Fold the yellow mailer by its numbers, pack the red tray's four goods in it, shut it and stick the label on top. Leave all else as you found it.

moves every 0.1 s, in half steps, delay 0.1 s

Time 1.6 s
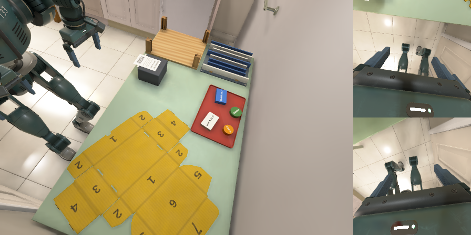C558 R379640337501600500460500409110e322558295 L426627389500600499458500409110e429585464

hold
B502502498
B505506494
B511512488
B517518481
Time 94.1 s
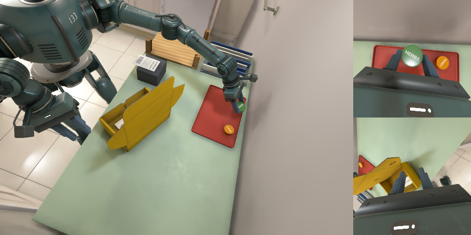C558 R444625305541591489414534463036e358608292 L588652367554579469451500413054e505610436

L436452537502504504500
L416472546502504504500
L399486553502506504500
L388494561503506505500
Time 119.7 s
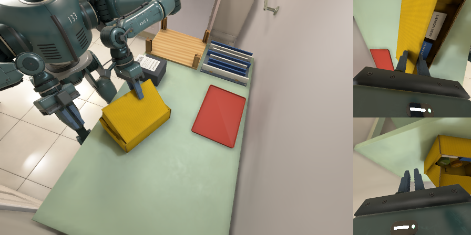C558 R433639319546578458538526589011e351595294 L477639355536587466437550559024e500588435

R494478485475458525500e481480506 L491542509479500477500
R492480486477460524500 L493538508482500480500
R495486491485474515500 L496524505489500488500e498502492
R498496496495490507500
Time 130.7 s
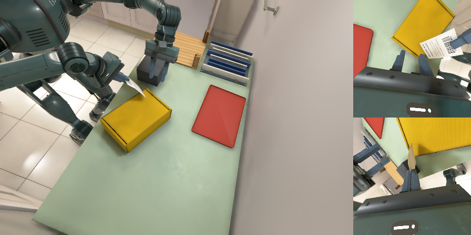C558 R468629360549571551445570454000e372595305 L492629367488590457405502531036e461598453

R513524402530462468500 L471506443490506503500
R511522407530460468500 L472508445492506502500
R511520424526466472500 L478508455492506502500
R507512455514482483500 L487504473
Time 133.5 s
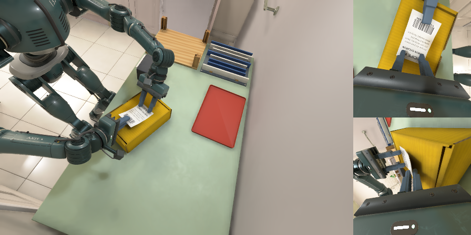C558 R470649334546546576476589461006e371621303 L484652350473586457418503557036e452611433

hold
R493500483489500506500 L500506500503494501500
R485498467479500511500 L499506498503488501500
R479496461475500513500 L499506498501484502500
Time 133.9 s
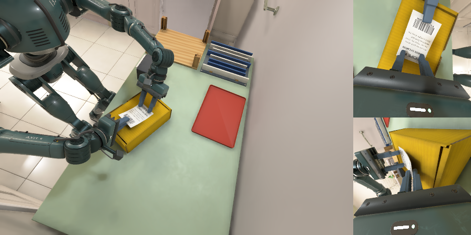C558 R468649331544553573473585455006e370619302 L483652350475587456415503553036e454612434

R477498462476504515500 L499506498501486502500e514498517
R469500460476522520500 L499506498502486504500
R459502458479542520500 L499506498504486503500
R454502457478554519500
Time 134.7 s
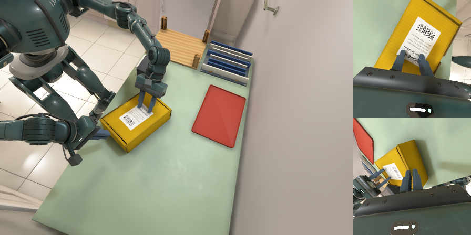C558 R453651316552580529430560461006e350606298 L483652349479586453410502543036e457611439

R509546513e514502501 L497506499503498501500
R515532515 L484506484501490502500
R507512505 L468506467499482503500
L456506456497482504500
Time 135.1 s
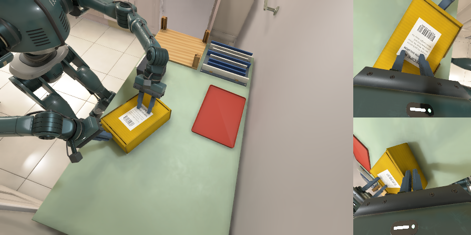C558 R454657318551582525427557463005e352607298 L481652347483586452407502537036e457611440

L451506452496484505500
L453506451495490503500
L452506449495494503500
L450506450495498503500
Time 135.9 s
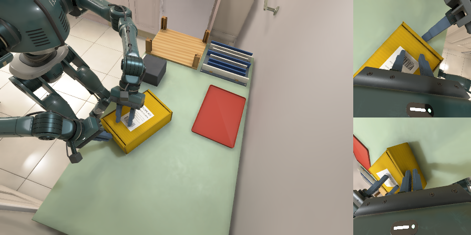C558 R455657318552582525427557463005e352607298 L466648331486582445403501526036e453610434

L502484504498498501500
hold
L502500499
hold
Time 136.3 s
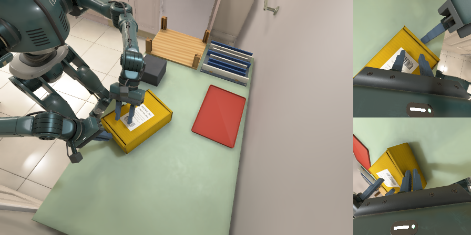C558 R455657318552582526427558463006e352607298 L466646331486582444403501525036e453609434

hold
R490476490 L516480537500500500540
R481450481 L534458575500500500540
R479430486 L545444596500500500539
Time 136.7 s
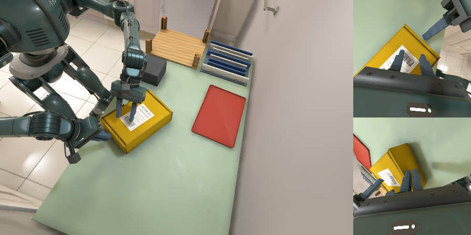C558 R453652316552582526427558464006e350606298 L470643338486582444403501525050e458607441

R484426495 L540446594e535476586
R486422499 L541446592500500500500e528472585
R487418500 L543446595e523476583
R485420501 L540446594e516478576
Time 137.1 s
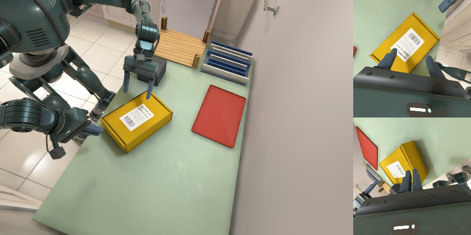C558 R449636316552582526427558463006e347602298 L478631358487582444403501525080e464602459

R487428500 L541448592
R491454500498500501500 L542448593
R498482501 L538450586
R500500500 L525470555
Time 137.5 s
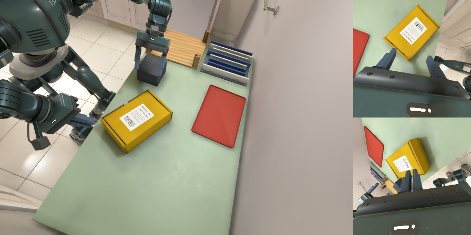C558 R447626316551582525427557463006e347599299 L487620377487582444403501525080e466599474

hold
L500500500
hold
R500500500500500500540
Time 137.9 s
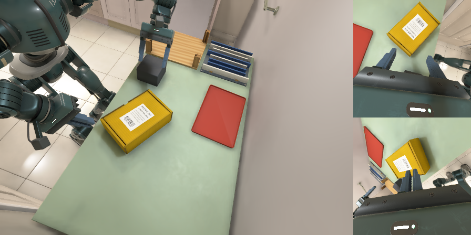C558 R447626316551582525427557463006e347599299 L488619380486582444403501525080e466599475

R500500500500500500540
R500500500500500500540
R500500500500500500540
hold
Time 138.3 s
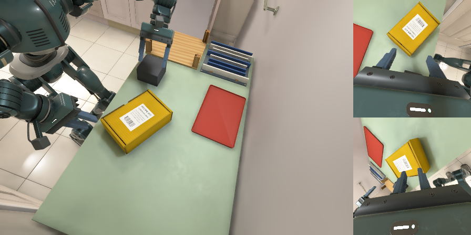C558 R447626316551582525427557463038e347599299 L488619380486582444403501525080e466599475

hold
hold
hold
hold
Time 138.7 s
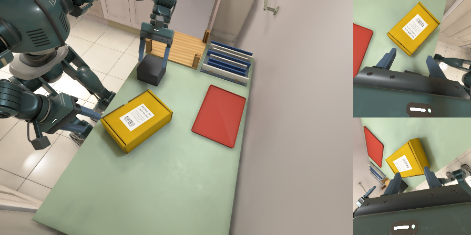C558 R447626316551582525427557463060e347599299 L488619380486582444403501525080e466599475

hold
hold
hold
hold
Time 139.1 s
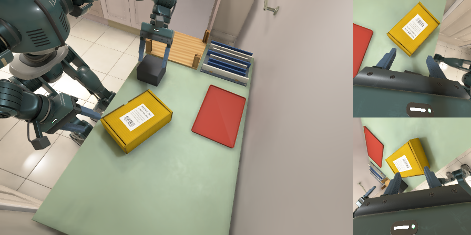C558 R447626316551582525427557463060e347599299 L488619380486582444403501525080e466599475

hold
hold
hold
hold
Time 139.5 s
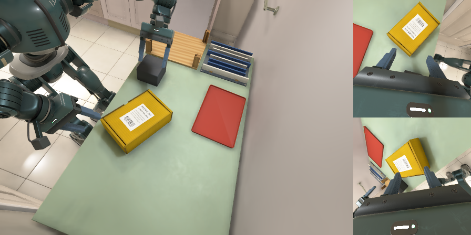C558 R447626316551582525427557463060e347599299 L488619380486582444403501525080e466599475

done
